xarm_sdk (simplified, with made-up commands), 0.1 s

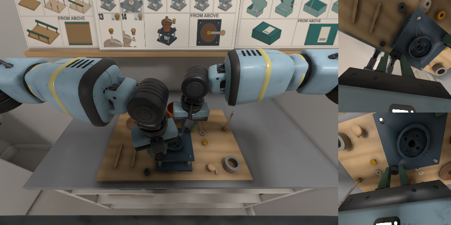R 459 -70 970, 1 0 -100, -1 100 0, 22. L 357 37 988, -1 -1 -100, 29 -96 0, 32. Base. Head 0 46. Camera 178 0 1350, 70 0 -72, 0 -100 0
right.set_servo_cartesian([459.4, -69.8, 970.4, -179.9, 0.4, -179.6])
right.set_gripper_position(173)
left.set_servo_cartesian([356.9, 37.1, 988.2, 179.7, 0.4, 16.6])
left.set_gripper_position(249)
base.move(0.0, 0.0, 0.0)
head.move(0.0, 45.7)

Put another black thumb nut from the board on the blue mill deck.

right.set_servo_cartesian([458.7, -70.6, 970.4, -179.7, 0.2, -180.0])
right.set_gripper_position(0)
left.set_servo_cartesian([379.5, 57.3, 995.1, 179.8, 2.9, 22.7])
left.set_gripper_position(288)
base.move(-0.1, -0.1, 0.0)
head.move(0.0, 45.6)
